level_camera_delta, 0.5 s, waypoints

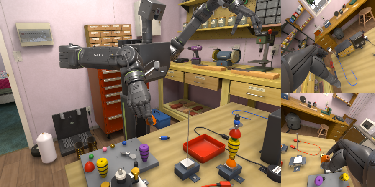R 19 226 452, 27 96 -2, -4 -1 -100, 14, tips 12 20 104, 12 56 105, 5 38 53, -8 34 48, -18 34 44. L 473 -7 817, 0 100 0, -66 0 75, 81, tips 13 10 103, 18 -89 104, 3 -90 105, -11 -90 102, -24 -88 86. Base. Camera 419, -2 31 95, 100 5 0

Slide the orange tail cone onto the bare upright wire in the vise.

R592442494500477499486t501513497i502490497m500500500r499502498l500501499 L500500500 B500500500
